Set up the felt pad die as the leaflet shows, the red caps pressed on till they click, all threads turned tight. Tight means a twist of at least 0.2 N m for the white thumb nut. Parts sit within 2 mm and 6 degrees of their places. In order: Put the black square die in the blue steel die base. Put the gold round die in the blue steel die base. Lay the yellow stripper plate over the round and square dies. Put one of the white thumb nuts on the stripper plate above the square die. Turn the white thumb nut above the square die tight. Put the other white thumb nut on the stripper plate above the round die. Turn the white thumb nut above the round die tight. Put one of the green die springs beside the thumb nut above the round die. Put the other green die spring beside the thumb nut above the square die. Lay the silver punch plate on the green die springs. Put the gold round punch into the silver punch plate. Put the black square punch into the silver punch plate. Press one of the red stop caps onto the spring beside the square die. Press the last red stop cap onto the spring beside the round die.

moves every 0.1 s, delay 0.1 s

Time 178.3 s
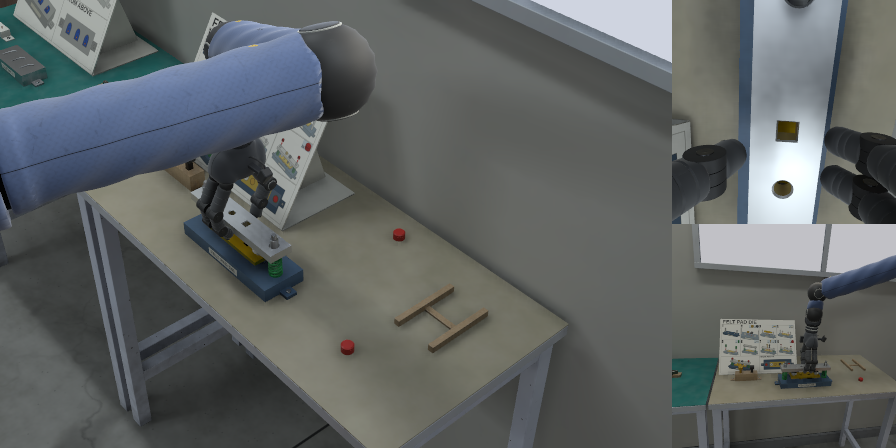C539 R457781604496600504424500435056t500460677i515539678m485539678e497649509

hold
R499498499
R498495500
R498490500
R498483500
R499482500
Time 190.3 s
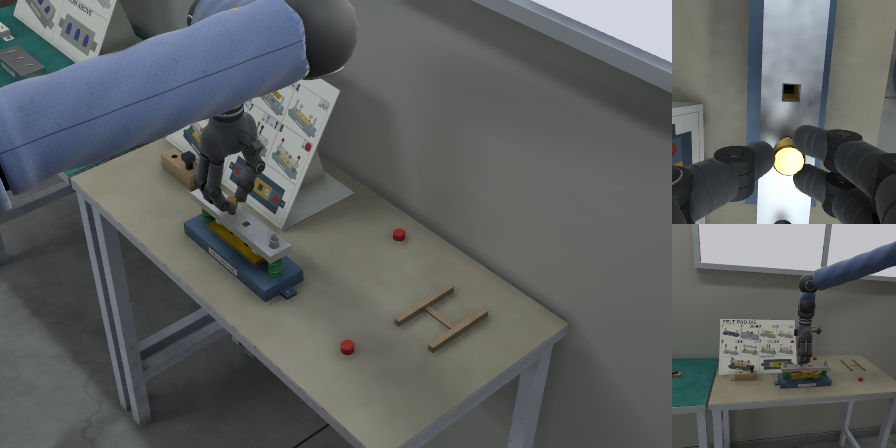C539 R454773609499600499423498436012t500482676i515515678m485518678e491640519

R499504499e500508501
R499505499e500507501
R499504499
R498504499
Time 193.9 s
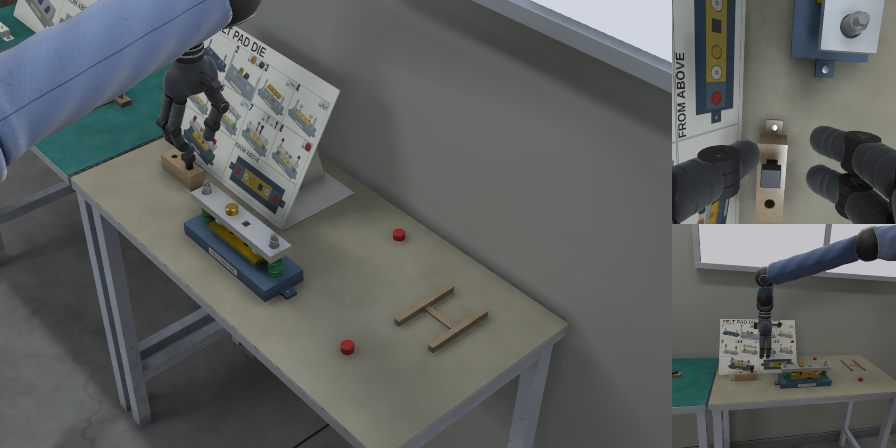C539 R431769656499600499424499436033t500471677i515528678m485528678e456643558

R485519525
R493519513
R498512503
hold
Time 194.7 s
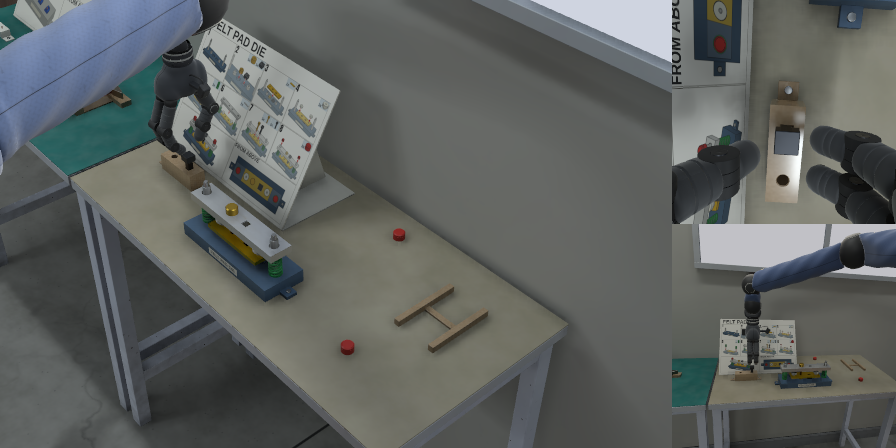C539 R427777663500600500424500435033t500471677i515528678m485528678e448650564

R496518499501501499500t500501500i500498500m500498500
R497520499t500503499i500498500m500498500e493514505
R498516499t500505499i500496500m500496500
R498507499t500499500i500499500m500500501
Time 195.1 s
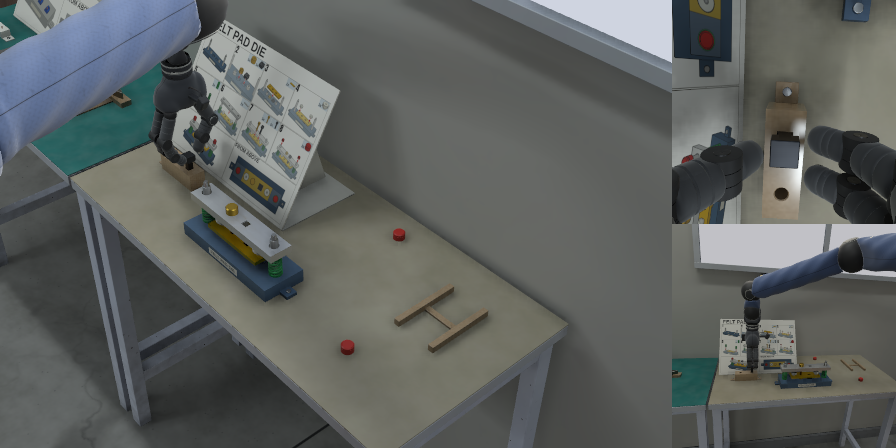C539 R426785663501600500423501436027t500475676i515525678m485525678e447654565

hold
R499498499i500502500m500501500
hold
Rt500503500i500496500m500495499
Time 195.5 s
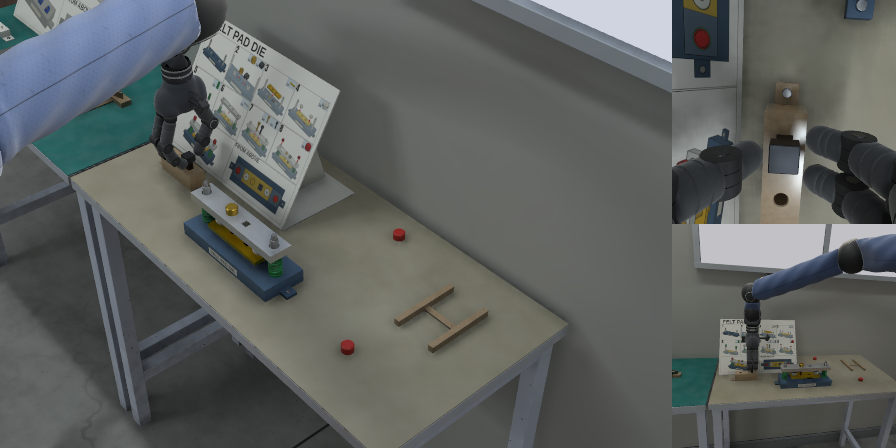C539 R426785663501600501423501436030t500473676i515525678m485525678e447654565

Rt500504500m500495500
hold
Rt500504500i500496500m500496500
Rt500504500i500496500m500495500
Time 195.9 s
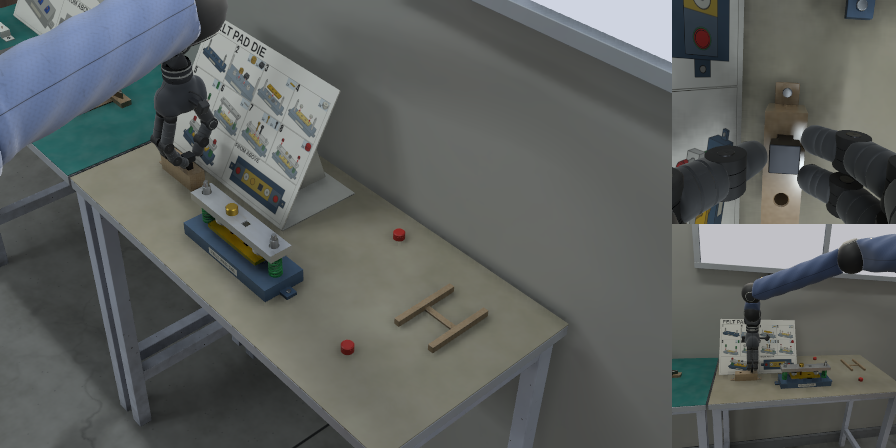C539 R426785663501600501423501436021t500477676i515521678m485520678e447654565

Rt500504500i500496500
Rt500499500i500501500m500499500
Rt500504499i500498499m500497499
Rt500508497i500495498m500494498
Rt500511496i500492497m500492497
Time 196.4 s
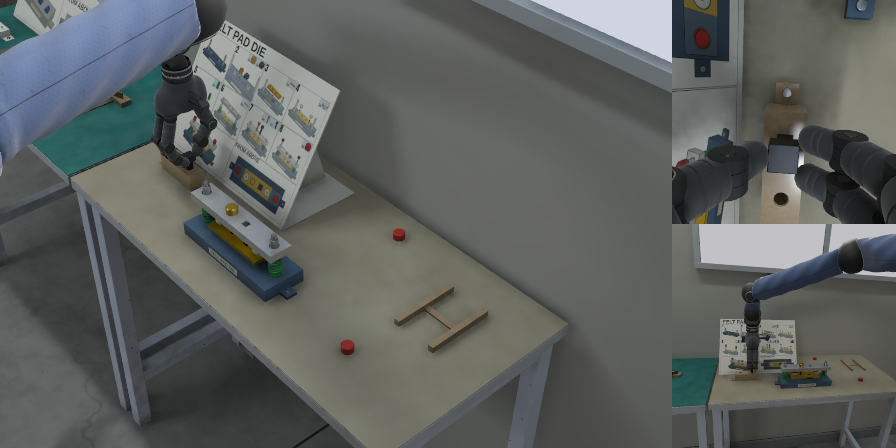C539 R426785663501600501423501436018t500478677i515519678m485519678e447654565

hold
Ri500492498m500491497
Rt500510497
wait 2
R499489500
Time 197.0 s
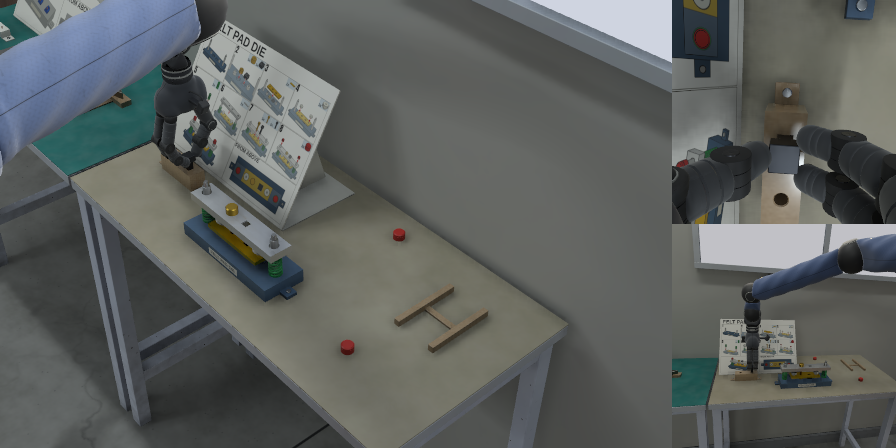C539 R426785663501600501423501436016t500480676i515518678m485518678e447654565

R499479500
R499473499
R499473498
R501471496
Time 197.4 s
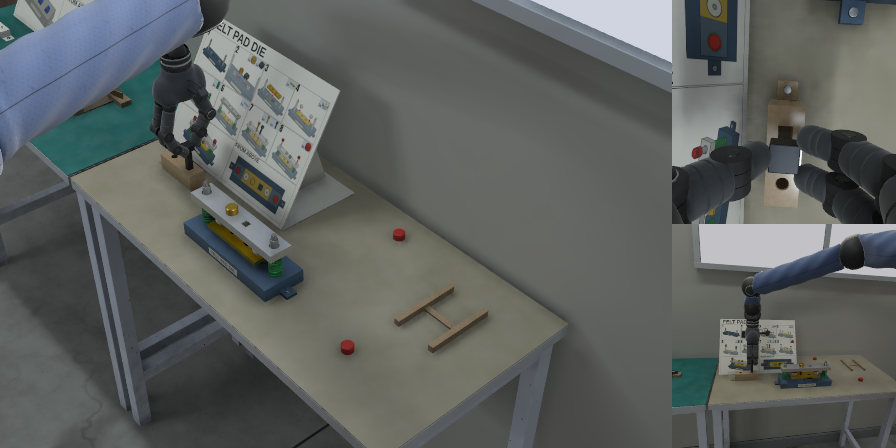C539 R426776663501600501423501436016t500480676i515518678m485518678e449649563

R504468491
R513470476
R520474461
R526480452e541484465
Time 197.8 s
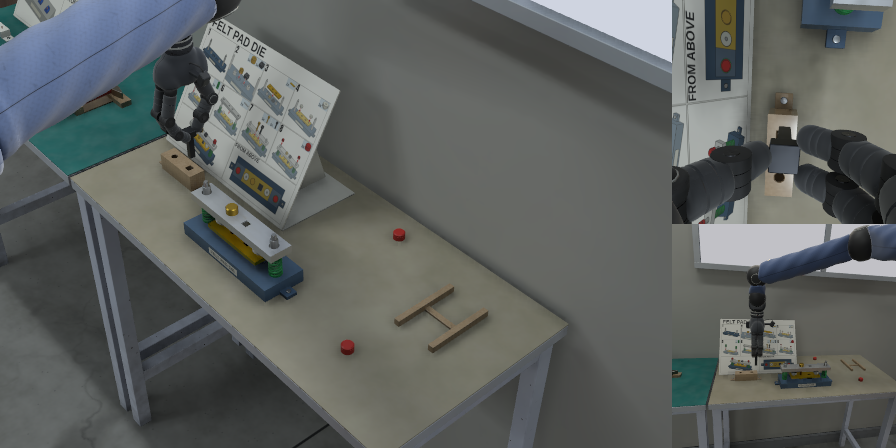C539 R431765654501600501423502436016t500480676i515518678m485518678e460640555

R527485449499500501500e539485463
R527488449
R527489449
R526488449
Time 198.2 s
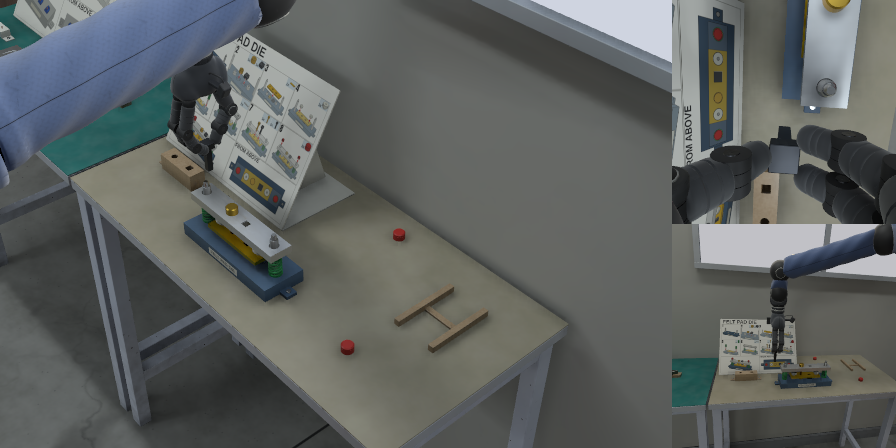C539 R443759633501600502423502436016t500480676i515518678m485518678e477634537

R526489449
R526488449
R525490449e528494455
R523496452e524495458
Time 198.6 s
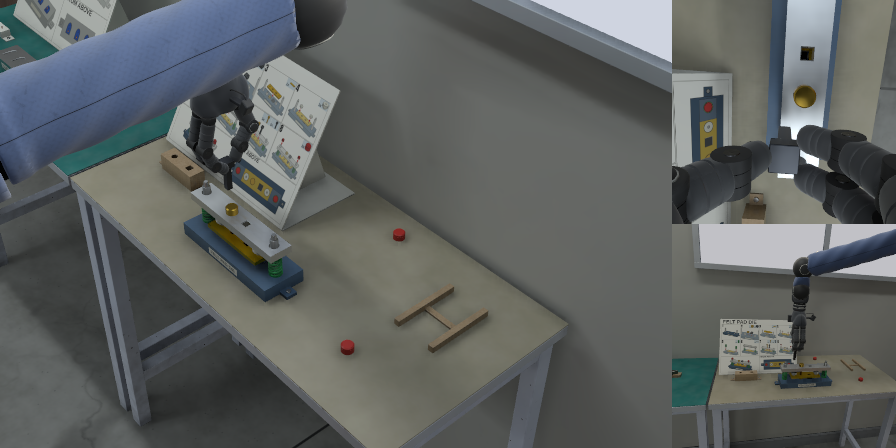C539 R454755612501600502423502436016t500480676i515518678m485518678e491631517

R520503458
R513513472
R505517487
R500512496
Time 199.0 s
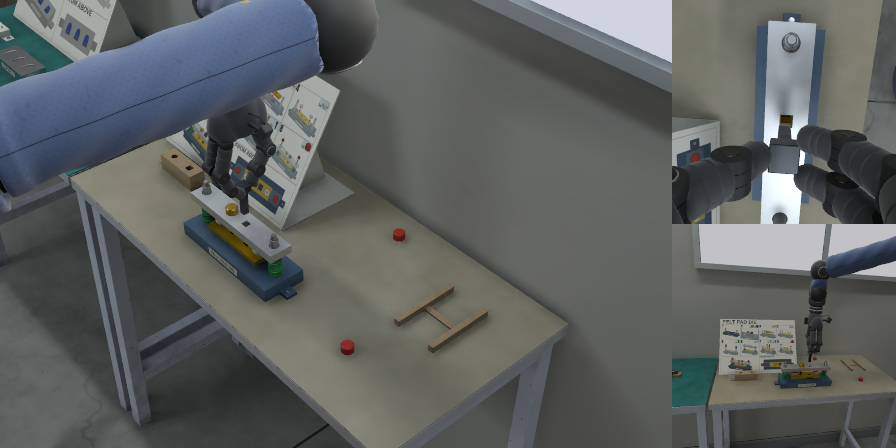C539 R460760600501600501423501436016t500480676i515518678m485518678e496633506

R499504499
hold
hold
hold
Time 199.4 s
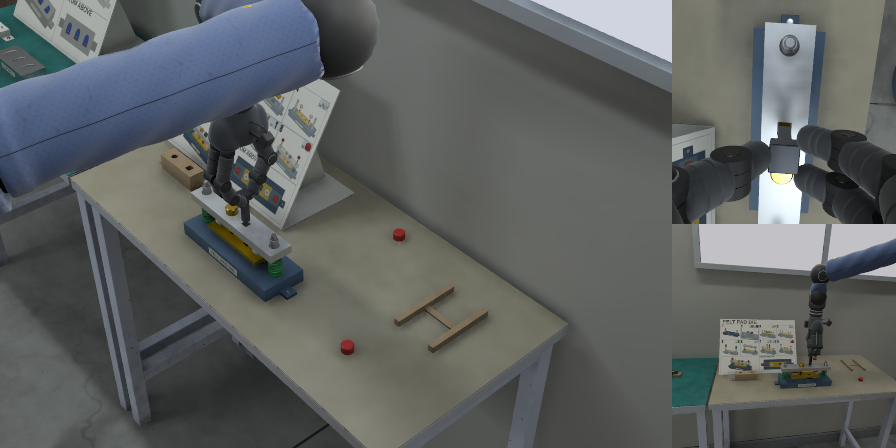C539 R461761599501600501423501436016t500480676i515518678m485518678e497633506

hold
R498499500499499500500
R498501501498498500500
R498503500498498500500
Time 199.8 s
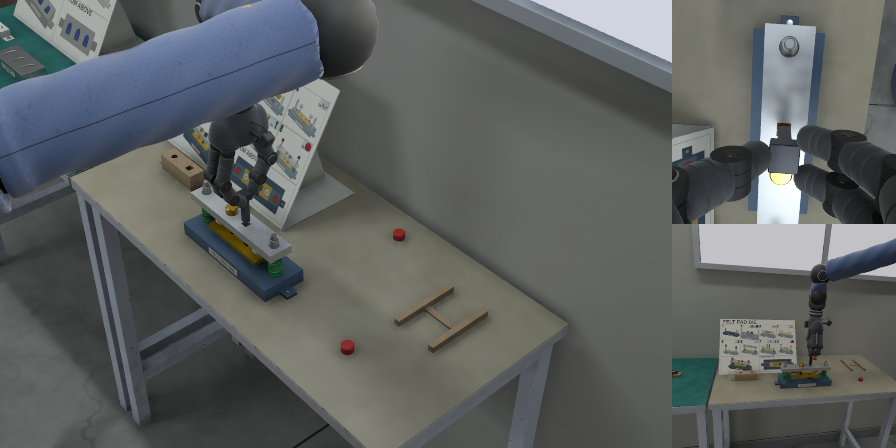C539 R461762600500600499424500435016t500480676i515518678m485518678e496633508

R498504499
R498504499
R499504499
R499505499
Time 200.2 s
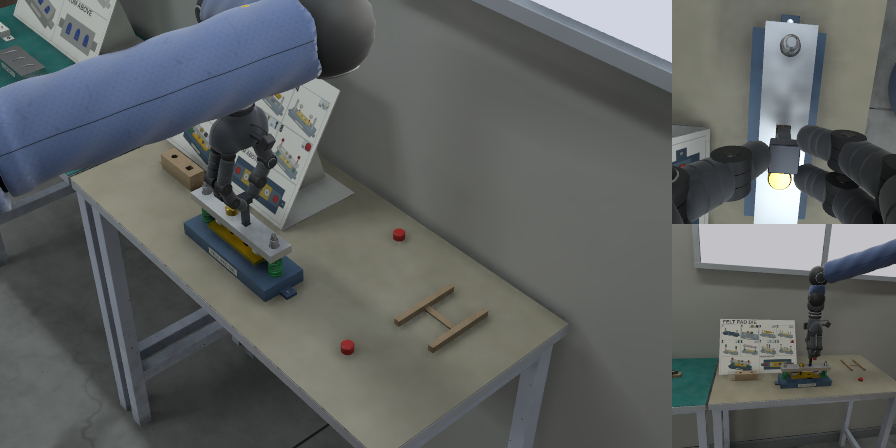C539 R461764600500600498425499434016t500480676i515518678m485518678e496635509

R498505499
R498504500
R498504500
R499504499
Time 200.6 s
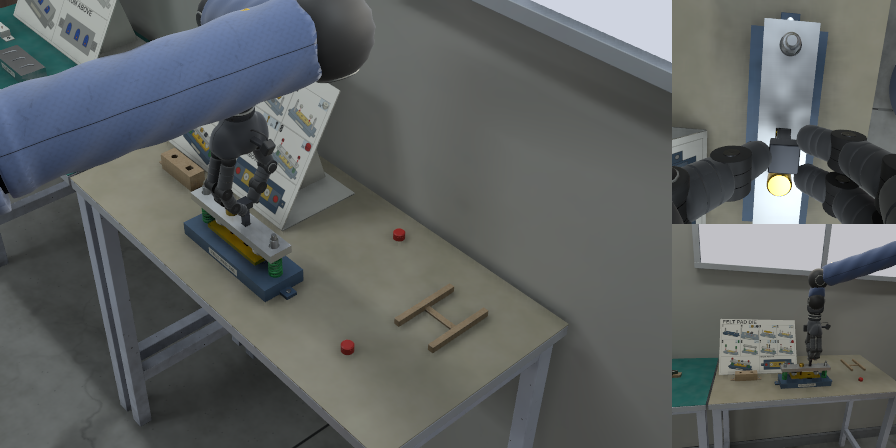C539 R460767600500600498425499434016t500480676i515518678m485518678e496636509

R499504499
R499504500
R498504500
R498504499
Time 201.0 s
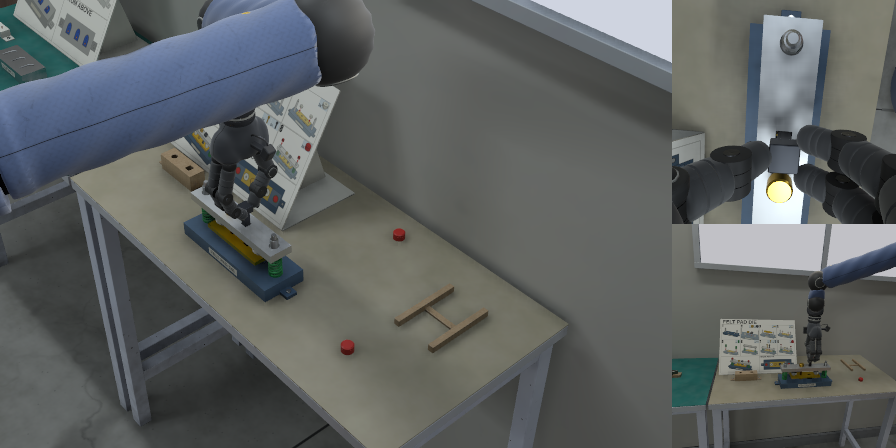C539 R460770600500600498425499434016t500480676i515518678m485518678e495638510

R499504499
R499504499
R499504499
R498504499
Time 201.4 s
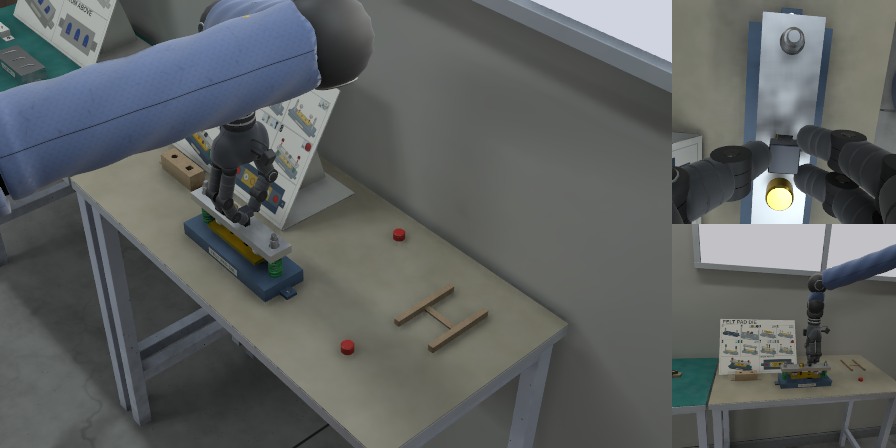C539 R461772600500600498425499434016t500480676i515518678m485518678e495639510

R498504499
R498504500
R499504500
R499503499e499501502
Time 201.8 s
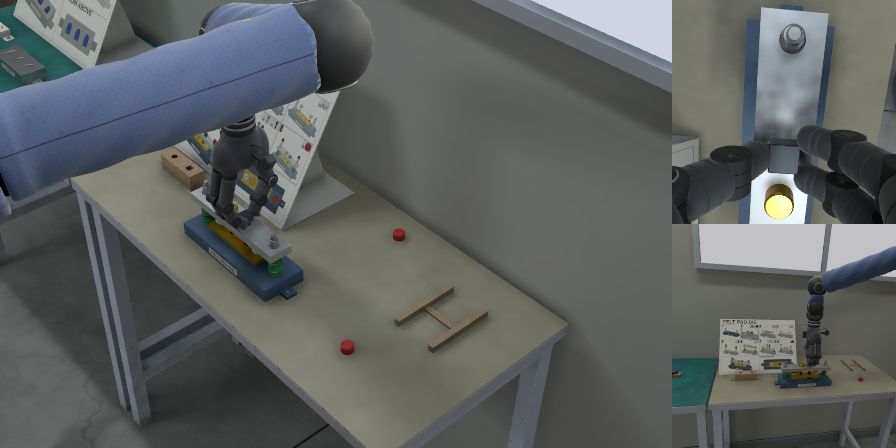C539 R460775600500600498425499434016t500480676i515518678m485518678e495641511

R498503499
R498502500
hold
R499498499
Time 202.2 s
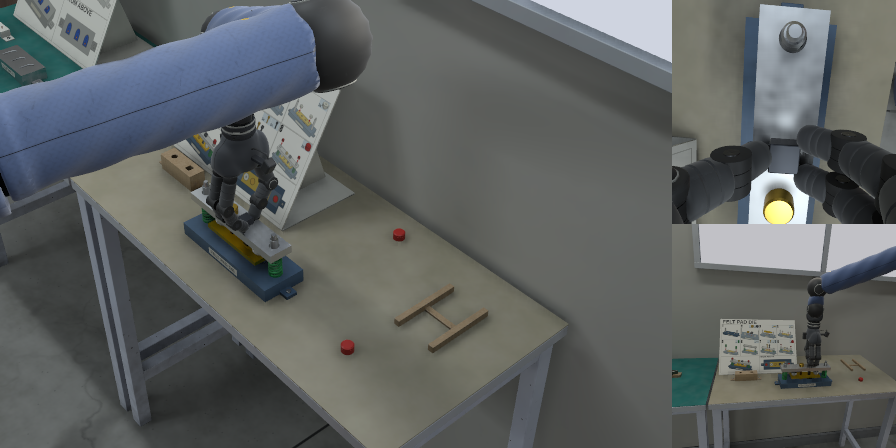C539 R460776600500600499425499434016t500480676i515518678m485518678e495641511

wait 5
Rt500506498i500495498m500495498
Rt500501500i500499500m500499500
Rt500499500i500501500m500501500
Rt500497500i500503500m500503500
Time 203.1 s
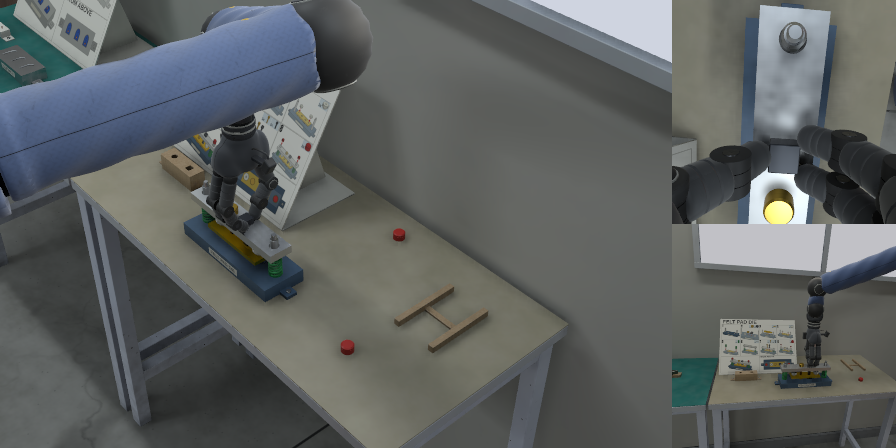C539 R460776600500600498425499434018t500479677i515519678m485519678e495641511

Rt500496500i500504500m500504500
Ri500504500m500504500
hold
hold
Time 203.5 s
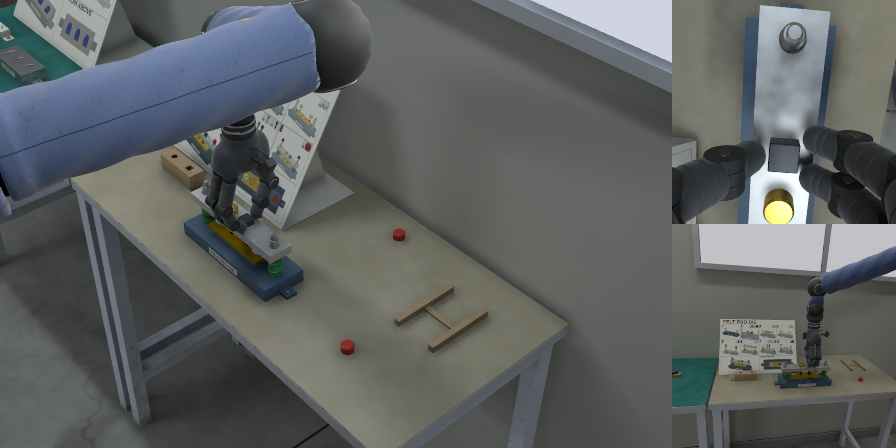C539 R460776600500600498425499434026t500475677i515524678m485524678e495641511

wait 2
R500497500t500506500i500494500m500494500
R501496500
Rt500506500i500494500m500494500
R499498499t500501500i500494500m500499500
Rt500504498i500496498m500496498
